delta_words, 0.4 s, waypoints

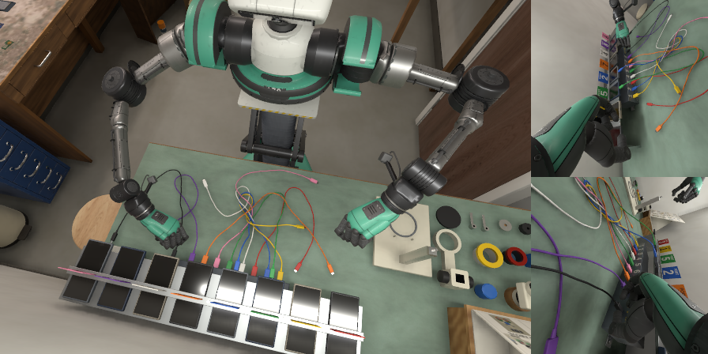R -299 854 164, -9 85 -52, 98 -3 -21, 11, tips 17 29 106, 18 65 108, 7 43 74, -10 40 66, -21 39 60. L 225 678 146, 8 93 -36, 97 0 23, 14, tips 17 -26 106, 17 -68 108, 6 -44 75, -10 -40 66, -21 -39 60. Base. Camera 909, 0 91 42, 100 0 0

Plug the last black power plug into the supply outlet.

R left 77 up 14 away 47 tipnear 2 cw 2 close 1t501501500i500500500m500500500r500500500l501500499 L right 0 open 1t499501500i500500500m500500499r500500499l500499499 B500500500
